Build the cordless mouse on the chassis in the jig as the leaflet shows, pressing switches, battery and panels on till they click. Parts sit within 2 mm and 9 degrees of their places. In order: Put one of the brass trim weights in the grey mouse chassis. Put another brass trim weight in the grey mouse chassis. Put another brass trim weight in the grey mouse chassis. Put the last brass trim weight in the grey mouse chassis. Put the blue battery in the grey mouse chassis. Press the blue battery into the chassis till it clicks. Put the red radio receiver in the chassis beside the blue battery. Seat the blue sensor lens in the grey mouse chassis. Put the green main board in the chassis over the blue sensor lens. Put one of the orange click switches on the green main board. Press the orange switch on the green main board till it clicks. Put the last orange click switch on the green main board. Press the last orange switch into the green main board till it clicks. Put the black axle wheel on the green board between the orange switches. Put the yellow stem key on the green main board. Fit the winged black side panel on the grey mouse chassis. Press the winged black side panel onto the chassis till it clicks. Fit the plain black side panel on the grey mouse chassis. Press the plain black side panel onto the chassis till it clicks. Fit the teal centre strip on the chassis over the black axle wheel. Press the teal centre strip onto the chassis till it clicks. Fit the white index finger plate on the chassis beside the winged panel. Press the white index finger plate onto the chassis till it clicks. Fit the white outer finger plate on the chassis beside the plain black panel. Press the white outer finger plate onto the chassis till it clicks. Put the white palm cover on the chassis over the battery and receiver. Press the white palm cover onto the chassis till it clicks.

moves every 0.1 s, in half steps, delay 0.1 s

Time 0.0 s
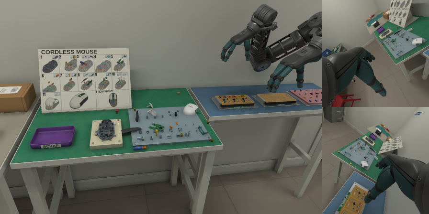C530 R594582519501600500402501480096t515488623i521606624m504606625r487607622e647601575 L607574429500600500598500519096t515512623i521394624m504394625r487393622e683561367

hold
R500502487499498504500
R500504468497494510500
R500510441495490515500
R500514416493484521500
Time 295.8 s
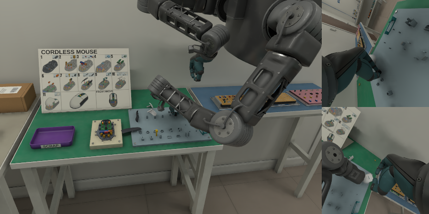C530 R539592475500600501481499598005t517533606i518562608m506543574r490540566e489520512 L524640486491586550401499484000t515465625i516444626m507456573r490460565e555594391

Lm500500497r500499497
hold
L500498500
L500486500
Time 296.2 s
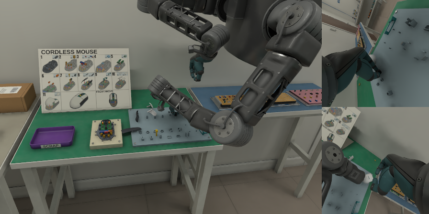C530 R539592475500600501481499598005t517533606i518562608m506543574r490540566e489520512 L524640486491586550401499484000t515464624i516444626m507456569r490459561e555594391

L500470500
L500446500
L500430500
L500434500
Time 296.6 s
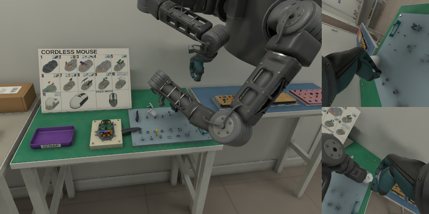C530 R539592475500600501481499598005t517533606i518562608m506543574r490540566e489520512 L524632486491586550401499484000t515464624i516444626m507456569r490459561e554593390

L499454502
L499476502
hold
hold
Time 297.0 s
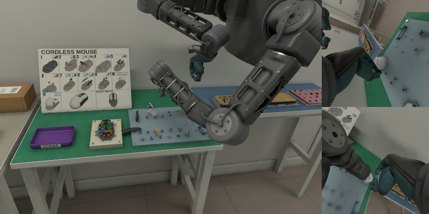C530 R539592475500600501481499598005t517533606i518562608m506543574r490540566e489520512 L524624486491586550401499484000t515464624i516444626m507456569r490459561e552592390

hold
B504500500
B515500500
B530499500
L492500498500500500500 B545499500
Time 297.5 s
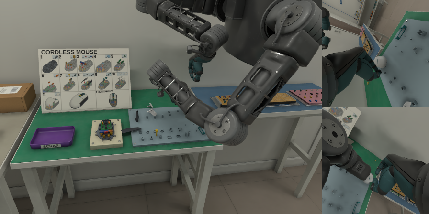C530 R537592474501600501481499598005t517533606i518562608m506543574r490540566e487520511 L522624486492586550401500484000t515464624i516444626m507456569r490459561e550592389

B555499500
B561500500
B562500500
B558499500
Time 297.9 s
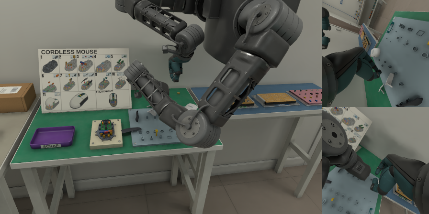C530 R514592470500600501481499598005t517533606i518562608m506543574r490540566e467520508 L499624481491586550401500484000t515464624i516444626m507456569r490459561e530592386

B548499501
B534500501
B518500500
hold
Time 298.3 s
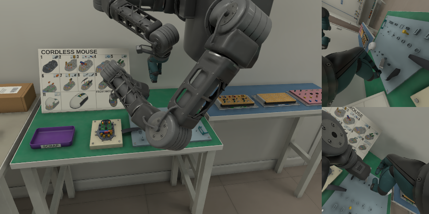C530 R495592466500600501481500598005t517533606i518562608m506543574r490540566e447520504 L480624478491586550401500484000t515464624i516444626m507456569r490459561e510592382

hold
L504500501
hold
hold
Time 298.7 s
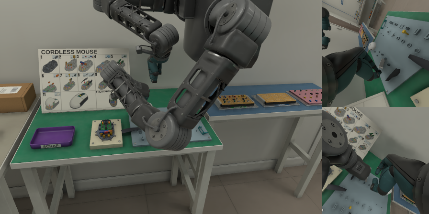C530 R496592467500600501481499598005t517533606i518562608m506543574r490540566e446520504 L481624478492586550401500484000t515464624i516444626m507456569r490459561e509592382

hold
hold
hold
L472494483494498498500
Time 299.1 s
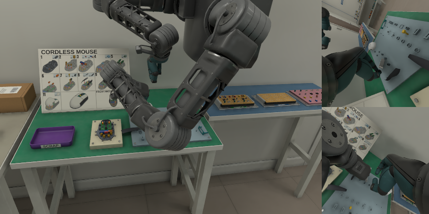C530 R496592467500600501481499598005t517533606i518562608m506543574r490540566e446520503 L481624478491586550401500484000t515464624i516444626m507456569r490459561e509592382

L440488464488498498500
L409486444482496496500e435448486
L395490435478496495500e420430481
L386504430474494496500e421426490
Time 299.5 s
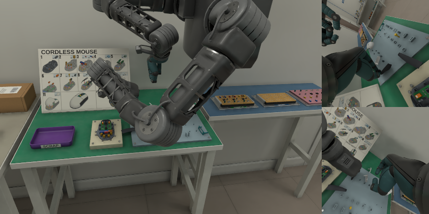C530 R496592467500600501481499598005t517533606i518562608m506543574r490540566e446520503 L468622470492590543402500482000t515464624i516444626m507456569r490459561e502587381

L392520436474496496500e438442510
L422536454480496498500
L456544473488498498500
L485534489
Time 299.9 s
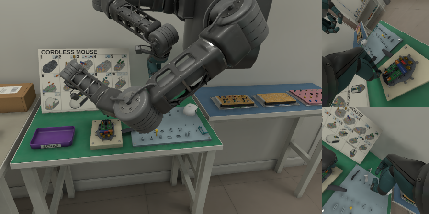C530 R495592467500600501481499598005t517533606i518562608m506543574r490540566e446521503 L449627458494596528402500479000t515464624i516444626m507456569r490459561e489575381

hold
L500502500499500502500
hold
hold
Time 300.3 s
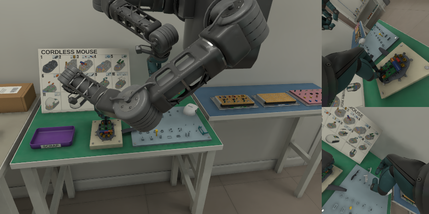C530 R496592467500600501481499598005t517533606i518562608m506543574r490540566e446520503 L448630457494596527402500479000t515464624i516444626m507456569r490459561e489575383

hold
hold
L501500503
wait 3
L500500500501498498500
L499502497
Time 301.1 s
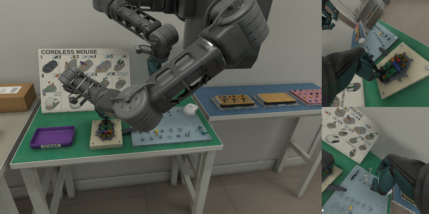C530 R496592467500600501481499598005t517533606i518562608m506543574r490540566e446521503 L448630457494596527402499479000t515464624i516444626m507456569r490459561e489575383

L497502497501498496500
L497502497501498496500
L498500499
hold
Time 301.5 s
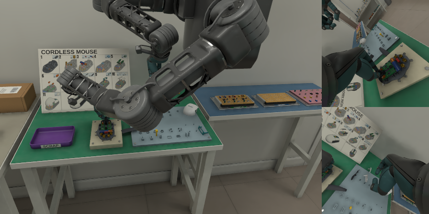C530 R496592467500600501481499598005t517533606i518562608m506543574r490540566e446521503 L448630457495596527403502478000t515464624i516444626m507456569r490459561e489575383

hold
hold
L498500499501500498500
L497502501
L497504501
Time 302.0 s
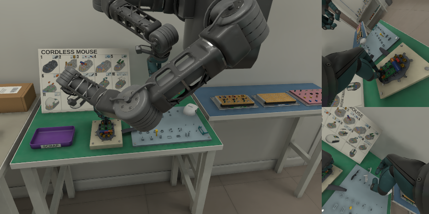C530 R496592467500600501481499598005t517533606i518562608m506543574r490540566e446520503 L448630457496596528403503477000t515464624i516444626m507456569r490459561e489575383

L500506500
L501508498
L500500500
Lt502494499m500500499
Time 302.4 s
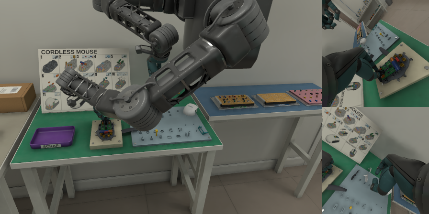C530 R496592467500600501481499598005t517533606i518562608m506543574r490540566e446520503 L447631457496596528403503477000t515464624i516444626m507456569r490459561e489575384

hold
hold
hold
hold
